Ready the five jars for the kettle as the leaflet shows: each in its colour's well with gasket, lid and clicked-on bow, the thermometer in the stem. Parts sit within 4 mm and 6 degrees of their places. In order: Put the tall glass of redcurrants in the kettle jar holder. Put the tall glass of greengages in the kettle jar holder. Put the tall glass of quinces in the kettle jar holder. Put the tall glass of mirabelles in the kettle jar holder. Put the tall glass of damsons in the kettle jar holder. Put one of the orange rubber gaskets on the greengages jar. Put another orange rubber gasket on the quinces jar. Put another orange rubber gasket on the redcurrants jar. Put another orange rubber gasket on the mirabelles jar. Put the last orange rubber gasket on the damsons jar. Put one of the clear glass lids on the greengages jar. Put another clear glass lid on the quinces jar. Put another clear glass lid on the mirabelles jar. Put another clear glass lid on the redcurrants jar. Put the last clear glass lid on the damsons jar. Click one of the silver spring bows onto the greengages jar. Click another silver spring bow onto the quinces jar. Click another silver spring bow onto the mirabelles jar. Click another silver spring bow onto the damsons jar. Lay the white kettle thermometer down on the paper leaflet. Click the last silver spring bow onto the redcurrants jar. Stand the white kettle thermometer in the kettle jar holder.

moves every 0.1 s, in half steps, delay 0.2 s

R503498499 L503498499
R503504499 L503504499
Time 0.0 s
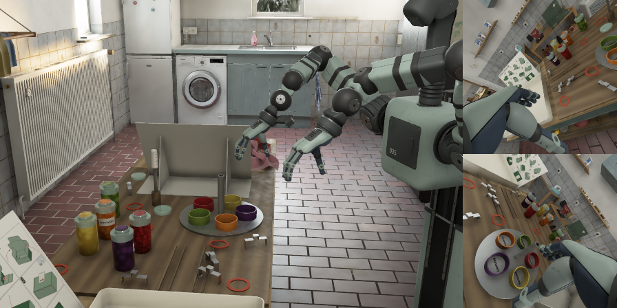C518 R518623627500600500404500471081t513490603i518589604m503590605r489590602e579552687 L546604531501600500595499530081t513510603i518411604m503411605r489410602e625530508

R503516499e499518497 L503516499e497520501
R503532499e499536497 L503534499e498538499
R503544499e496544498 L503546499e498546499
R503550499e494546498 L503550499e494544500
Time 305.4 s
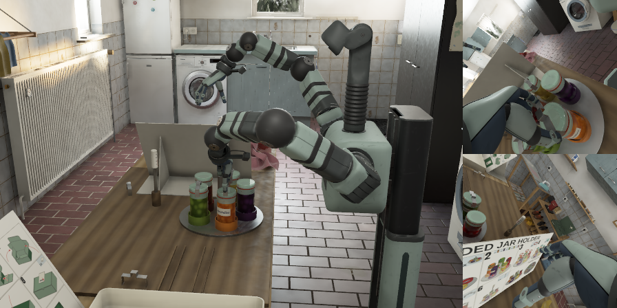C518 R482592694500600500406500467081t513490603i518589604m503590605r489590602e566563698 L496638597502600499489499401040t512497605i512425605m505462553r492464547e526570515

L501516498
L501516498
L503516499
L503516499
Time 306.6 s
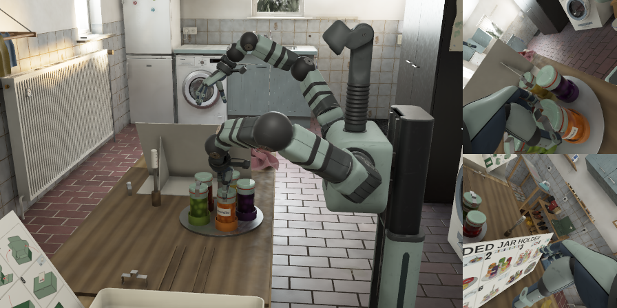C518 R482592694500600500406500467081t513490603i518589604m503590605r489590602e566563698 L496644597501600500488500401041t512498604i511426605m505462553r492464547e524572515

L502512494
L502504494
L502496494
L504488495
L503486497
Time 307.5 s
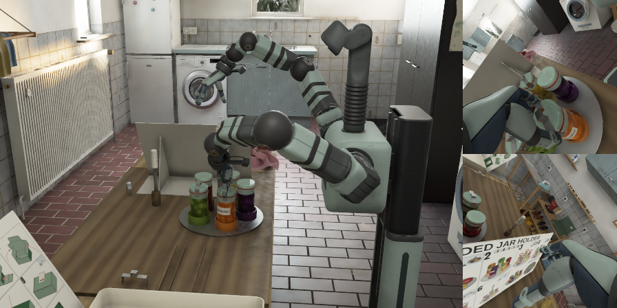C518 R482592694500600500406500467081t513490603i518589604m503590605r489590602e566563698 L497642597502600499488499401041t512498605i512426605m505462553r492464547e525571515

hold
hold
hold
L501500498
L501504498
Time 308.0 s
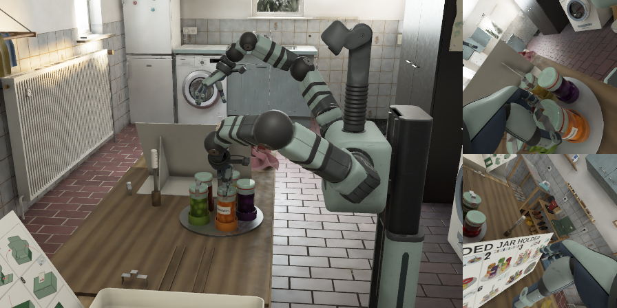C518 R482592694500600500406500467081t513490603i518589604m503590605r489590602e566563698 L496642597502600499489499401041t512498604i512426605m505462553r492464547e525571515

L503506499
L503506499
hold
L503500499
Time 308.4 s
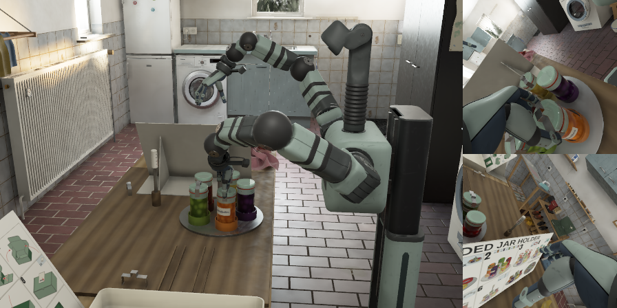C518 R482592694500600500406500467081t513490603i518589604m503590605r489590602e566563698 L496643597502600499488499401041t512498604i512426605m505462553r492464547e524572516

hold
Lt503466495
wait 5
Lt501482499i501516499
Lt499500500i500501500
Lt500501500i500499500
L503500499
Lt501500500i500499500
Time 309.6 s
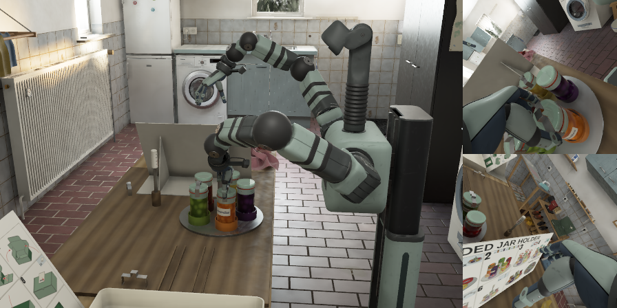C518 R482592694500600500406500467081t513490603i518589604m503590605r489590602e566563698 L496643597502600499488499401044t511500604i512425605m505462553r492464547e524572516

Li500499500
Lt500503500i500495500
Lt501506500i501491500m500501504r500501504
Lt501508499m500502506
Lt501504500m500502506r500500505
Lt500500501m500500505r500501505
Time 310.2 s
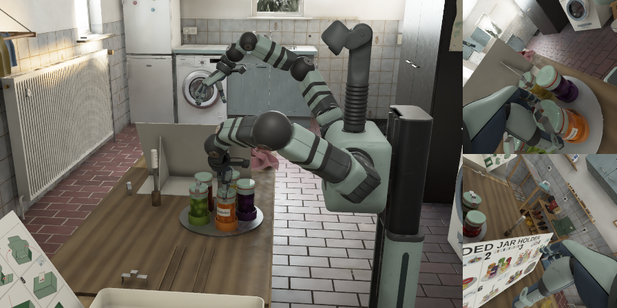C518 R482592694500600500406500467081t513490603i518589604m503590605r489590602e566563698 L496643597502600499488499401053t512505604i512417605m505463555r492465549e524572516

L501500498m500499504
L501494498r500501503
L503484499
L502466496500498500500m500500501e507496494
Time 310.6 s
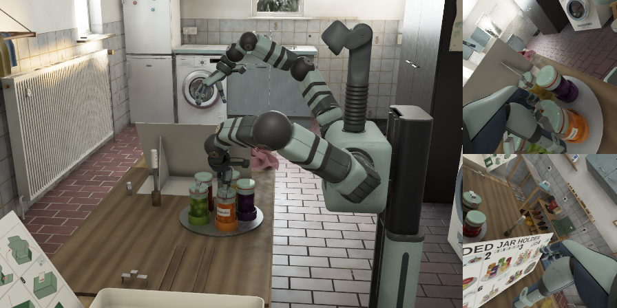C518 R482592694500600500406500467081t513490603i518589604m503590605r489590602e566563698 L496643597502600499488499401055t512507604i512415605m505463561r492466554e524571516

L500446494500494500500
L492440484500484500500
L479448467500474500500
L469464450500468500500
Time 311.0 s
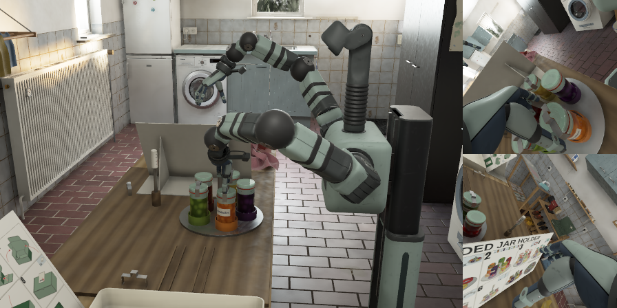C518 R482592694500600500406500467081t513490603i518589604m503590605r489590602e566563698 L496635596502600499492499400055t512506604i513415605m505463562r492466555e528568514

L462482441502464501500
L459496437502464501500
L456508434500464500500
L453512435497464501500
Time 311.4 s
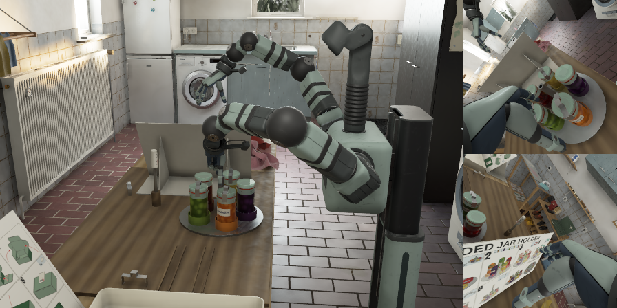C518 R482592694500600500406500467081t513490603i518589604m503590605r489590602e566563698 L488628586502600500517500402055t512506604i513415605m505463562r492466555e533568506

L452516432497464501500
L453520431499464502500
L451524430499464502500
L451526430500464500500e498524480
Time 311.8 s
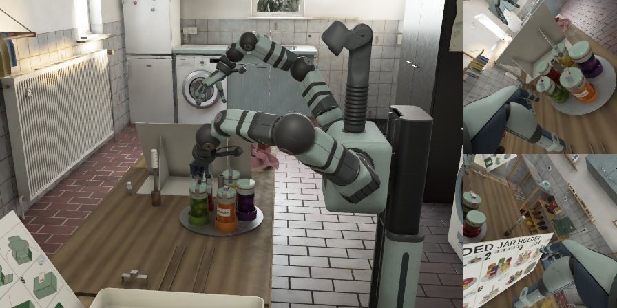C518 R482592694500600500406500467081t513490603i518589604m503590605r489590602e566563698 L478632571502600500543499410055t512506604i513415605m505463562r492466555e536571500

L451528430500466500500
L452530428499466502500
L450530427499464502500
L449528429499464502500
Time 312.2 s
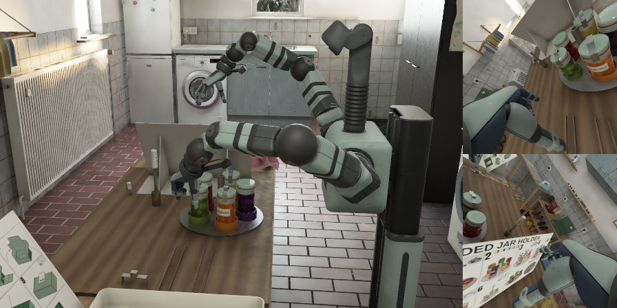C518 R482592693500600500406500467081t513490603i518589604m503590605r489590602e566563698 L466638556502600500566499425055t512506604i513415605m505463562r492466555e536576495

L451530430499464502500
L451534430499464502500
L451534430499464502500
L452534432497464501500
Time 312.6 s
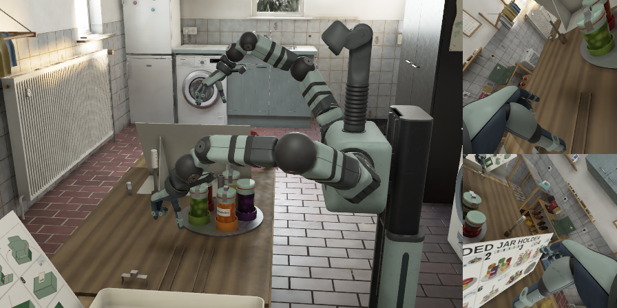C518 R482592693500600500406500467081t513490603i518589604m503590605r489590602e566563698 L455645540501600500584499446055t512506604i513415605m505463562r492466555e534580494

L454534433497466501500
L460532440500468500500
L468530452500474500500
L477524467499480502500
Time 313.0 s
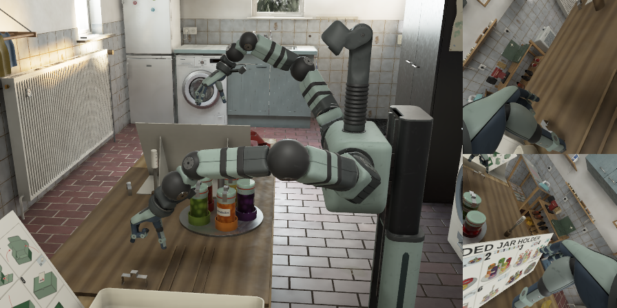C518 R482592693500600500406500467081t513490603i518589604m503590605r489590602e566563698 L444653525501600499595498470055t512506604i513415605m505463562r492466555e530584496

L485518479499486502500
L494512489499492502500
L500506496499496502500
L501504498500498500500
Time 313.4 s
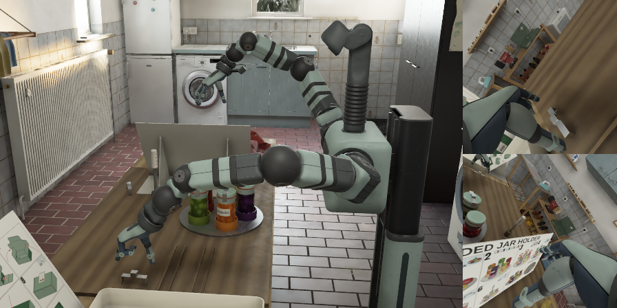C518 R482592693500600500406500467081t513490603i518589604m503590605r489590602e566563698 L439659518501600499599499484055t512506604i513415605m505463562r492466555e527586498

hold
L502498501
hold
hold
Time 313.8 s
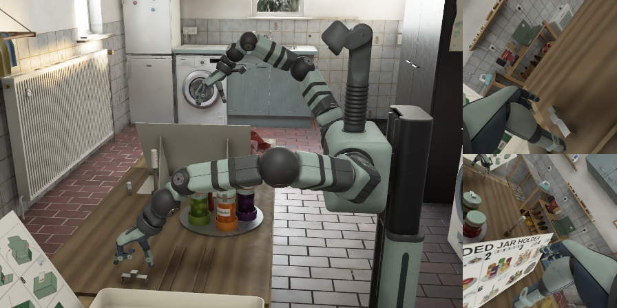C518 R482592693500600500406500467081t513490603i518589604m503590605r489590602e566563698 L439659518501600499599499485055t512506604i513415605m505463562r492466555e527587498

hold
hold
L502496501
hold
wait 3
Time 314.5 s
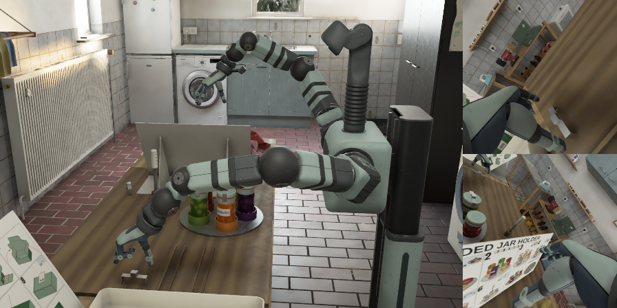C518 R482592693500600500406500467081t513490603i518589604m503590605r489590602e566563698 L439659518501600499599499485055t512506604i513415605m505463562r492466555e527587498

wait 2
L503510499e496514498
L503522499499498502500
L502530496
L501534498
L503530499
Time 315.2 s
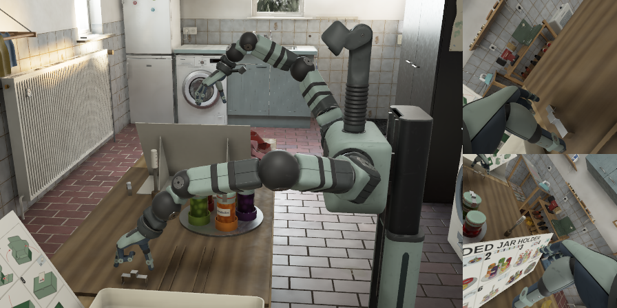C518 R482592693500600500406500467081t513490603i518589604m503590605r489590602e566563698 L439663517501600499599499486055t512506604i513415605m505463562r492466555e527589497

L504524500
L503516499
L503510499
L502504501
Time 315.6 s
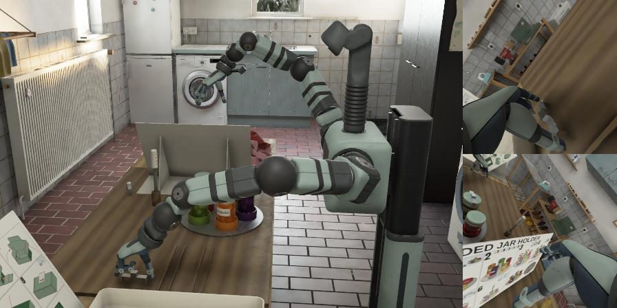C518 R482592693500600500406500467081t513490603i518589604m503590605r489590602e566563698 L439669517500600499599499486055t512506604i513415605m505463562r492466555e526592497

hold
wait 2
Lt500496500i500505500
Lt500494500i500507500
Li500506500
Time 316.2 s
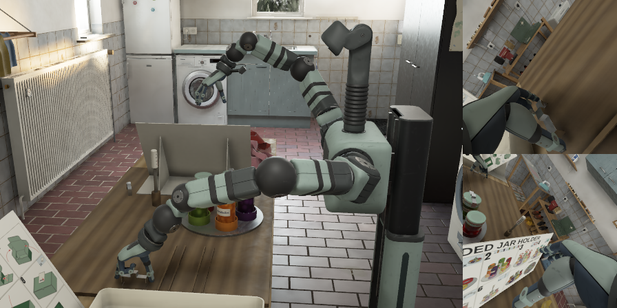C518 R482592693500600500406500467081t513490603i518589604m503590605r489590602e566563698 L439670517500600499599499486053t512506604i513416605m505463562r492466555e525592497

Lt500495500i500506500
Lt500495500i500506500
Lt500495500i500506500
hold
Lt500490501i500509501m500500498r500500499
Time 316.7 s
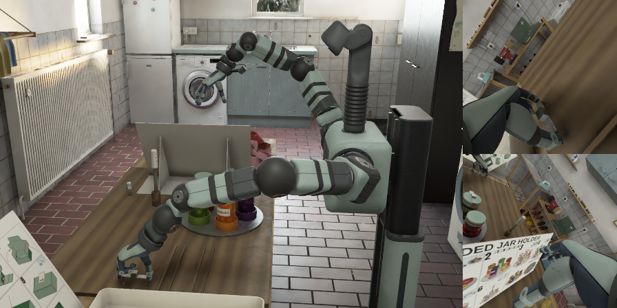C518 R482592693500600500406500467081t513490603i518589604m503590605r489590602e566563698 L439670517500600499599499486043t512499604i513424605m505463562r492466555e525592497

Lt501485500i501515500m500500497r500500497
Lt501484500i501516500
Lm500500497
Lm500500497r500500498
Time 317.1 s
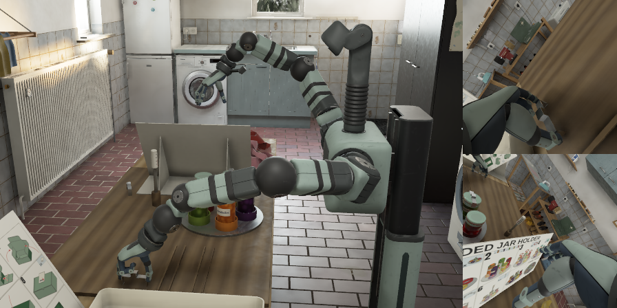C518 R482592693500600500406500467081t513490603i518589604m503590605r489590602e566563698 L439670517500600499599499486041t513498604i512425605m505463560r492466553e525592497

Lt500485500r500500498
Lm500500497r500500498
hold
L503492499t501476499i502524498m500500498r500500498
L503482499t502467496i503532495m500500498
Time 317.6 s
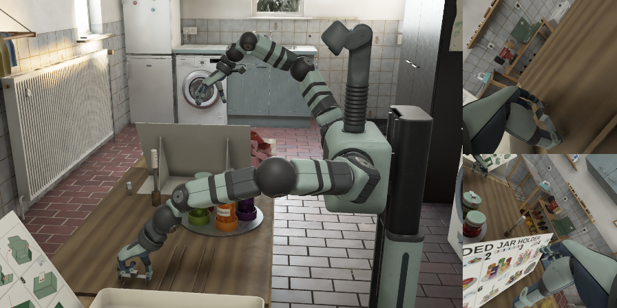C518 R482592693500600500406500467081t513490603i518589604m503590605r489590602e566563698 L439670517500600499599499486041t512498604i512425605m505463556r492466550e525592497

L508468508500506500500i503533494r500499498
L516456518500516500500t502466495m500499498
L529448534500524500500r500499499
L542446555500530500500r500499499
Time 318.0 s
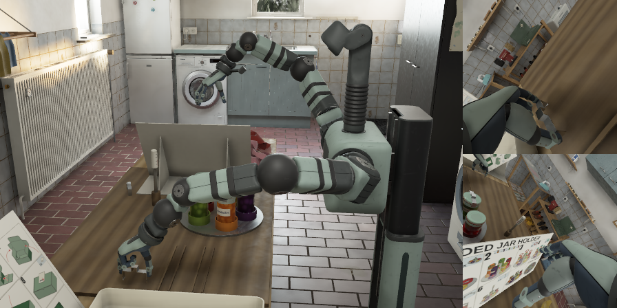C518 R482592693500600500406500467081t513490603i518589604m503590605r489590602e566563698 L440664519500600499598499480040t512497605i513426605m505463554r492465548e527589496

L552446567500534500500
L556448573500536500500
L559450577501536498500e517478496
L559454577501534498500e513480499
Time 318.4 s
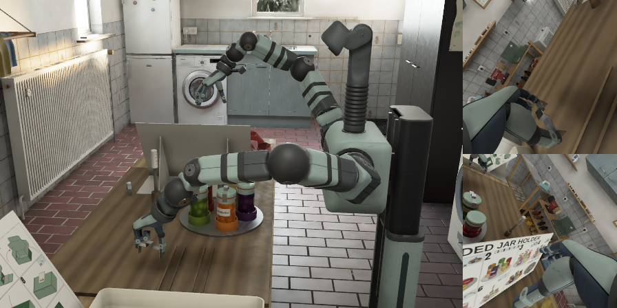C518 R482592693500600500406500467081t513490603i518589604m503590605r489590602e566563698 L451652533500600499590500456041t512497605i513426605m505462553r492464547e533582494

L559456577500534500500e509478504
L561456577500534500500
L563458578501532498500
L562460580501532498500
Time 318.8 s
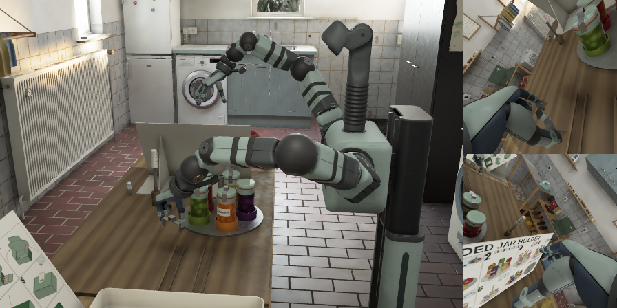C518 R482592693500600500406500467081t513490603i518589604m503590605r489590602e566563698 L463642550500600499575500434041t512497605i513426605m505462553r492464547e536577494

L562462580500532500500
L562462580500532500500
L562464580500534500500
L562464580500534500500
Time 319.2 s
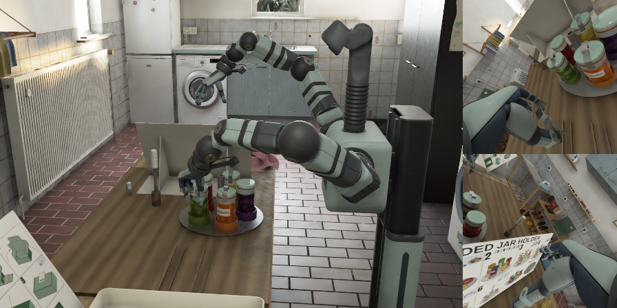C518 R482592694500600500406500467081t513490603i518589604m503590605r489590602e566563698 L477634568500600499557499418041t512497605i513426605m505462553r492464547e537571498

L562466580501532498500e489482532
L564468581501532498500
L564472581500534500500
L563474583502534501500
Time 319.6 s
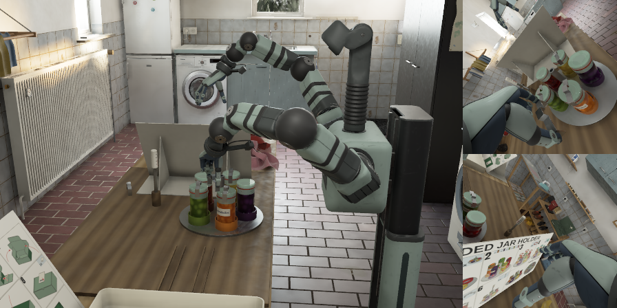C518 R482592694500600500406500467081t513490603i518589604m503590605r489590602e566563698 L490627586500600499535499406041t512497605i513426605m505462553r492464547e535566506

L565482583503534499500
L566492582501536498500
L558506574500534500500
L548524561500528500500
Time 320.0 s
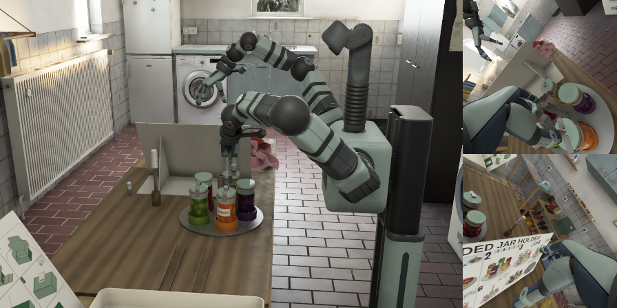C518 R482592694500600500406500467081t513490603i518589604m503590605r489590602e566563698 L504623605500600499508499400041t512497605i513426605m505462553r492464547e533561517

L534536543500522500500
L518538520502512501500e474520520
L508530506502506501500
L503518499
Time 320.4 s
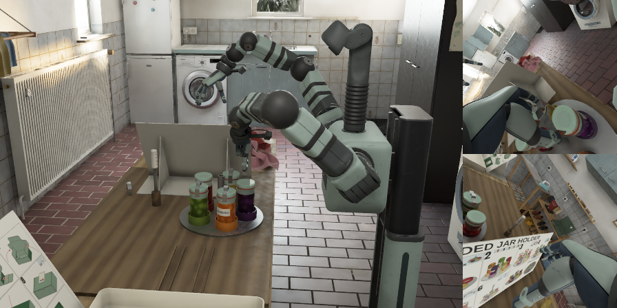C518 R482592694500600500406500467081t513490603i518589604m503590605r489590602e566563698 L511630615499600499492499400041t512497605i513426605m505462553r492464547e528563526

L503510497
hold
hold
hold
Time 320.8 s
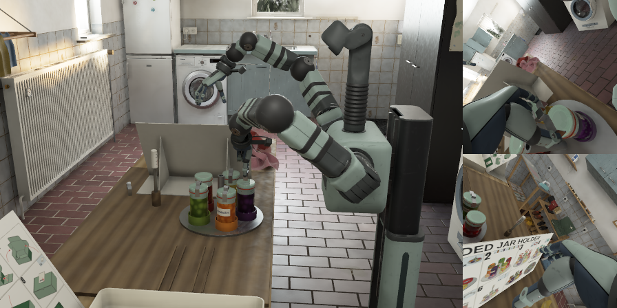C518 R482592694500600500406500467081t513490603i518589604m503590605r489590602e566563698 L512633615499600499491499400041t512497605i513426605m505462553r492464547e526564526

hold
hold
hold
L502498496
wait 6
L499506497501500498500
L499514497502500496500
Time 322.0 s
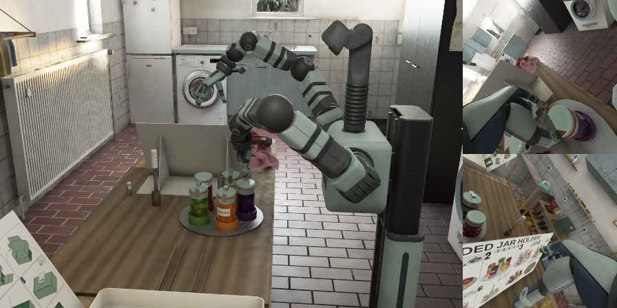C518 R482592694500600500406500467081t513490603i518589604m503590605r489590602e566563698 L512632615499600499491499400041t512497605i513426605m505462553r492464547e526564526

L499518497504502495500
L500520496
L502516496
L503510499
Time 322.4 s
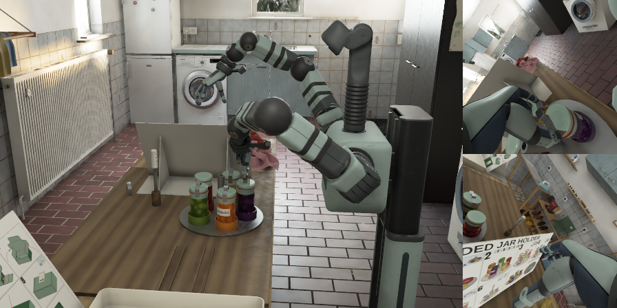C518 R482592694500600500406500467081t513490603i518589604m503590605r489590602e566563698 L511636615502600501490501401041t512497605i513426605m505462553r492464547e524567525

L503504499
hold
hold
L502500496
